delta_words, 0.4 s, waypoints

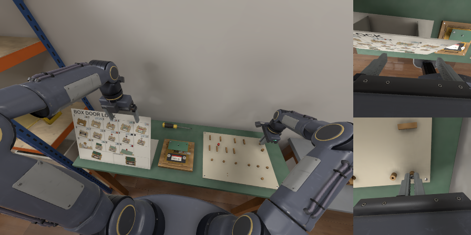R 520 693 426, 0 100 0, 15 0 99, 8. L -234 438 390, 0 100 0, 99 0 -14, 110. Base. Camera 1590, 0 74 67, 100 0 0

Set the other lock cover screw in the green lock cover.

R left 10 up 50 tipaway 0 close 8 L right 0 tipaway 0 B500500501
